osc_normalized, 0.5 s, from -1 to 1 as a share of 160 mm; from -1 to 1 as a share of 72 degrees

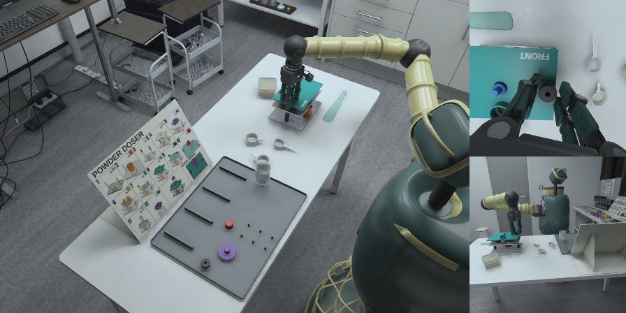R 664 -364 146, 0 0 -100, 24 97 0, 35. Base. Camera 160 798 1185, 37 -55 -75, -84 -55 -1

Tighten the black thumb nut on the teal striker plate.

[0.000, -0.002, 0.000, 0.000, 0.000, 0.367, 0.64, 0.000, 0.000, 0.000]
